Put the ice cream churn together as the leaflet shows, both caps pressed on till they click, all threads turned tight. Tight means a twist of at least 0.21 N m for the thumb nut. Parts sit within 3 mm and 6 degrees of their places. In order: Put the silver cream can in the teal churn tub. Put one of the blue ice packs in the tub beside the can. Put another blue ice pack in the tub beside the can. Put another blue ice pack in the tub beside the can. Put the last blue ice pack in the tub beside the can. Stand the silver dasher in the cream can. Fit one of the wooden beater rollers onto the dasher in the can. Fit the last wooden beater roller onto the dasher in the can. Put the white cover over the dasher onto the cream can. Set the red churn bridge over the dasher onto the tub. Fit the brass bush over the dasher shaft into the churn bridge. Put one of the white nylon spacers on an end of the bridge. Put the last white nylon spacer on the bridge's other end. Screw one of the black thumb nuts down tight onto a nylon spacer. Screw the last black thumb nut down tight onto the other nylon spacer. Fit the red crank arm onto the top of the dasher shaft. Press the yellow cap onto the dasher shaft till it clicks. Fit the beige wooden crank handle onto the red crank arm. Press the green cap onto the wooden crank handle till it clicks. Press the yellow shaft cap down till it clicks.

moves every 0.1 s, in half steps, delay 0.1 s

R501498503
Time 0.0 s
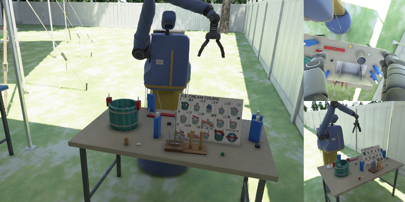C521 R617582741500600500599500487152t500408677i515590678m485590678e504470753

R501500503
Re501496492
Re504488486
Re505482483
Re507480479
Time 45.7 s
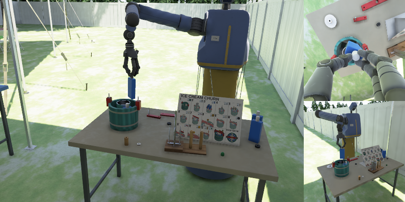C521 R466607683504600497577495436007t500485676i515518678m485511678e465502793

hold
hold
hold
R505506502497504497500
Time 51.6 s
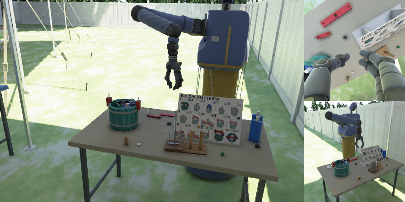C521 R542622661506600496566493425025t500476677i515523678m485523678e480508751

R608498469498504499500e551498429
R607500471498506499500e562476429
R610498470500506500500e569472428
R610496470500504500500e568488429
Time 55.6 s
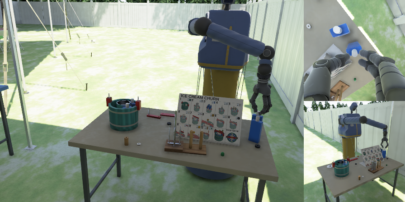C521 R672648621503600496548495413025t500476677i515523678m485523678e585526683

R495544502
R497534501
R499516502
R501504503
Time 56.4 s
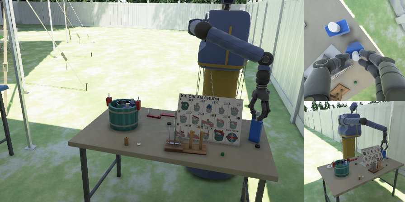C521 R671657621502600496548495413023t500477677i515523678m485522678e586532682

Rt500505500i500495500m500495500
Rt500505500i500499500m500495500
Rt500505500i500501500m500495500
Rt500503499i500496499m500498499
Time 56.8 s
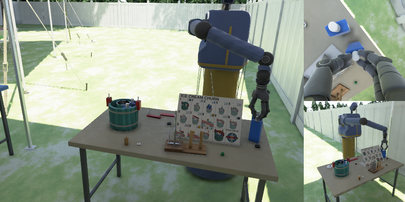C521 R671657621502600497548496413012t500483677i515518678m485517678e586532682

Rt500509496i500490497m500493497
Rt500512495i500487496m500490496
Ri500489496
Rt500512494i500489496m500490496
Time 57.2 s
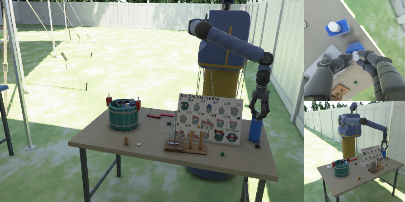C521 R671657621502600497548496413010t500484677i515517678m485516678e586532682

hold
Rt500513495i500488496
R502492501t500513495
R502468501e502480501
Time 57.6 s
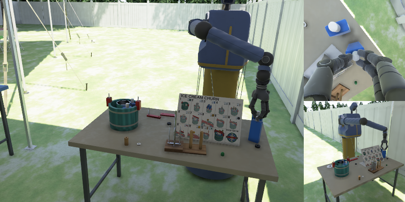C521 R671657621502600497548496413009t500485676i515517678m485515678e586532682

R502440501t500515493i500487495m500490496e497460503
R501408503t500516493i500486495m500488496e496444505
R501390503500502500500t500517492i500485494m500488495e492436508
R502378501e496432509
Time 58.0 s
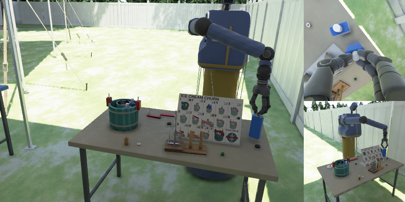C521 R671647621502600497549496413009t500485676i515517678m485515678e585524683

R500380500500502500500e497428512
R497384503e505408518
R492384503500502500500e504404521
R482384505e497402527
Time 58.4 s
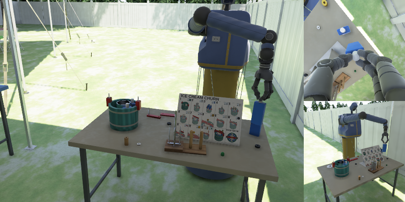C521 R671623621502600496547496412008t500485676i515517678m485514677e584507686

R467390510502502501500e486406531
R447398512502504501500e466418533
R432410516e444440532
R416426518500502500500e435438539
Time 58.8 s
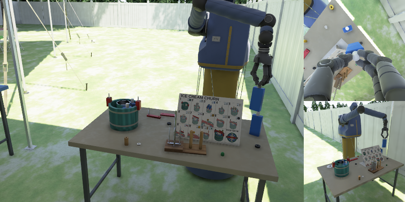C521 R664600623501600496546496411008t500485676i515517678m485514677e579486693

R404442519500504500500e434434545
R398456523502504501500e427452542
R394468523502504501500e418474538
R392482522502504501500e414486536
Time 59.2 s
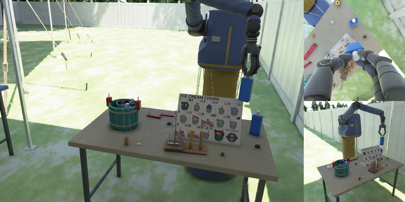C521 R644588627501600496544495410008t500485676i515517678m485514677e564473702

R390490522502504501500e414494536
R394494523502504501500e417500535
R391498524e418500538
R393498525500504500500e423500541
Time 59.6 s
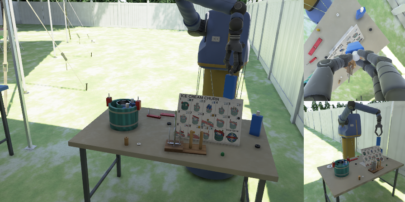C521 R621586631502600496541496409008t500485676i515517678m485514677e545471711

R394498523e424502543
R392498522502504501500e428504545
R392500522502504501500e432506545
R394500523501504503500e434508545
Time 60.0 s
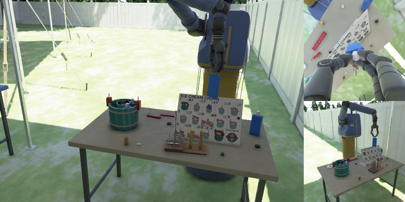C521 R597586636502600496539496408008t500485676i515517678m485514677e527471721

R391500524499504502500e433508547
R393498525499504502500e437506549
R391498524e441508550
R392498522502504501500e445510550
